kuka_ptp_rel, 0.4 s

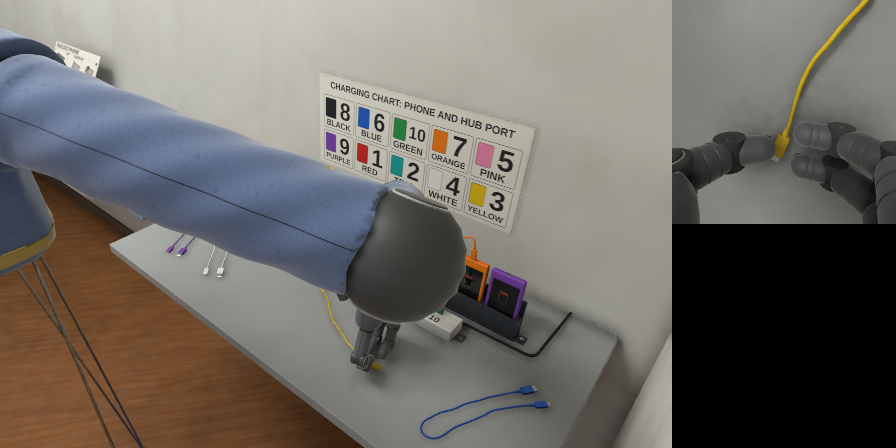R joints 65 64 -95 104 -73 -18 112, 586 -492 867, -7 -8 -99, 96 28 -9, 13, tips 0 -19 159, 15 17 160, -15 17 160. Torso joints 913. Base. Camera 35 -951 1661, 58 61 -54, 73 -69 1

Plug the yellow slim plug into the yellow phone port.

PTP_REL {A1 0.18, A2 0.24, A3 -0.33, A4 0.28, A5 0.16, A6 0.01, A7 0.05}
GRIP(15.0)
